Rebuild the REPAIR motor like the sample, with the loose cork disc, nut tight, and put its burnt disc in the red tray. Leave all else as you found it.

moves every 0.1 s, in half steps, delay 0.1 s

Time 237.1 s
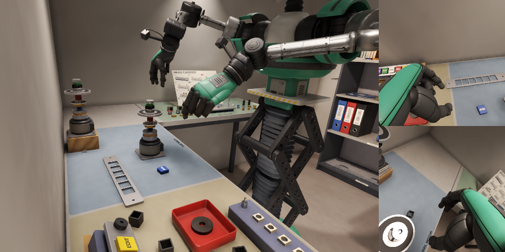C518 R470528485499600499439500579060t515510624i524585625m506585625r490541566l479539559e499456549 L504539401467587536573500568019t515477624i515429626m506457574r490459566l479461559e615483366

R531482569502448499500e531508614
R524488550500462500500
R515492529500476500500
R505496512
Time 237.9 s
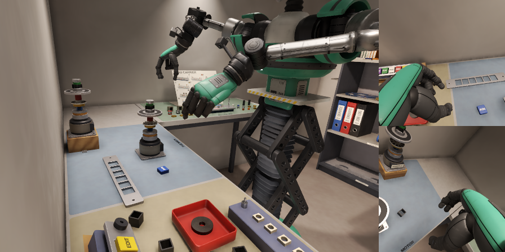C518 R476524498500600500415500553060t515510624i524585625m506585625r490541566l479539559e505458568 L504539401467587536573500568019t515477624i515429626m506457574r490459566l479461559e615483366

hold
hold
hold
hold
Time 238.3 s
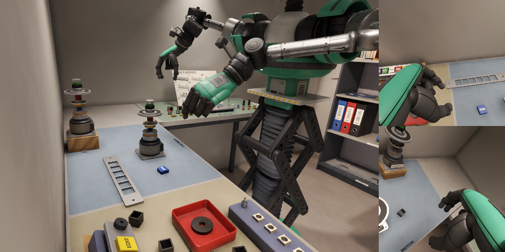C518 R476524498500600500415500553060t515510624i524585625m506585625r490541566l479539559e505458568 L504539401467587536573500568019t515477624i515430626m506457574r490459566l479461559e615483366

hold
hold
hold
hold
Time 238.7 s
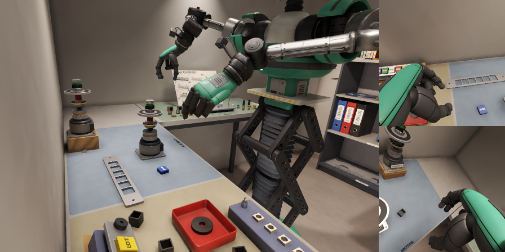C518 R476524498500600500415500553060t515510624i524585625m506585625r490541566l479539559e505458568 L504539401467587536573500568019t515477624i515429626m506457574r490459566l479461559e615483366

done
